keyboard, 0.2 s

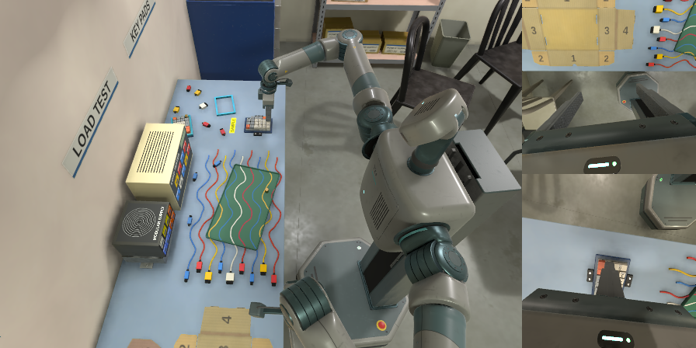R 21 1075 1089, 0 100 0, -5 0 -100, 0. L 68 845 148, 0 100 0, -10 0 100, 128. Base. Camera 1119, -1 81 58, 100 1 0

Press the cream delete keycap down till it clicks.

R> f14 s1
